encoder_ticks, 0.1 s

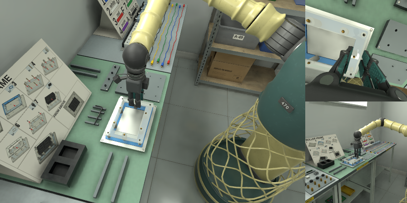R joints 114 54 59 112 100 75 -94, 687 -275 920, 0 1 -100, -54 -84 0, 28. Torso joints 605. Base. Camera 843 234 1568, -26 -57 -77, -94 34 6
3347,2664,2721,3323,3180,2900,975,28,605,0,0,2048

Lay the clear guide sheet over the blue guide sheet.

3348,2664,2721,3324,3180,2900,976,43,605,0,0,2048
